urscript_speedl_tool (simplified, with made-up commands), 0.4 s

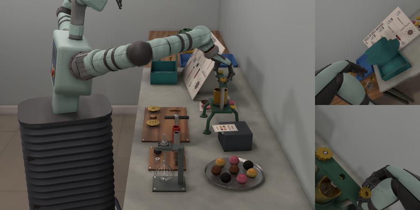R 264 604 1714, 0 100 0, 100 0 -2, 22, tips 11 22 104, 18 56 105, 3 58 105. L -250 436 2390, 0 100 0, -96 0 -28, 81, tips 13 10 103, 18 -89 104, 3 -90 105. Base. Camera 827, 0 39 92, 100 1 0

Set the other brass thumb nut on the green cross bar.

right: speedl(in_tool([-0.001, 0.005, 0.001, 0.01, 0.00, 1.05]), a=5)
right: rq_move(232)
right: set_thumb([0.004, 0.002, 0.000])
right: set_index([0.000, 0.000, 0.000])
right: set_middle([0.000, 0.000, 0.000])
left: speedl(in_tool([0.000, 0.000, 0.000, 0.00, 0.00, 0.00]), a=5)
left: rq_move(0)
left: set_thumb([0.000, 0.000, 0.000])
left: set_index([0.000, 0.000, 0.000])
left: set_middle([0.000, 0.000, 0.000])
set_base([0.000, 0.000, 0.000])
